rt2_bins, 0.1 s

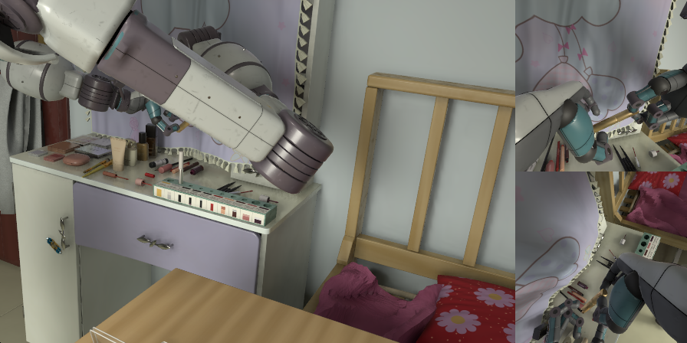R 679 -43 212, 29 75 -60, 27 -66 -70, 4, tips 24 40 133, 27 72 135, 9 56 79. L 703 11 175, 27 -73 -63, -93 -3 -36, 25, tips 24 -26 133, 25 -88 135, 9 -56 86. Base. Camera -440 -879 551, 82 46 -33, 51 -86 8

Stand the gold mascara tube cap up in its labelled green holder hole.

0 126 129 126 118 123 136 255 128 128 128 128 128 128 128 128 128 124 134 132 129 131 132 174 127 130 132 127 127 132 128 128 128 128 128 128
